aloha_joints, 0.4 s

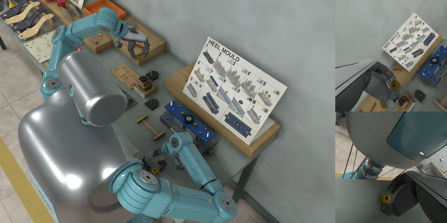R joints 54 35 -75 121 85 -78 -58, 256 -61 36, 0 -1 -100, -71 70 -1, 39, tips 15 20 124, 24 73 125, 6 74 125. L joints 93 59 -47 126 80 -101 50, 437 245 359, 0 0 -100, -99 17 0, 21, tips 14 -29 124, 24 -65 126, 6 -64 125. Torso joints 291. Base. Camera -97 -564 1176, 41 48 -78, 76 -65 -1
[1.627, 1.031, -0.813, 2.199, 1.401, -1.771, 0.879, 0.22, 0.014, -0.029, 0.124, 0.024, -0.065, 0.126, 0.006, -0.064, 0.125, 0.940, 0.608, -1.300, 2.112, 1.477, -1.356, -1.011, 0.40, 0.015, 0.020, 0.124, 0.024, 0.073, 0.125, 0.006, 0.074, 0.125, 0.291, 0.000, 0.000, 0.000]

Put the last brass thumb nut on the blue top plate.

[1.630, 1.030, -0.812, 2.197, 1.404, -1.774, 0.879, 0.07, 0.016, -0.042, 0.121, 0.023, -0.057, 0.124, 0.005, -0.058, 0.123, 0.923, 0.609, -1.312, 2.095, 1.458, -1.340, -1.033, 0.28, 0.016, 0.026, 0.124, 0.024, 0.067, 0.125, 0.006, 0.067, 0.125, 0.290, 0.000, 0.000, 0.000]
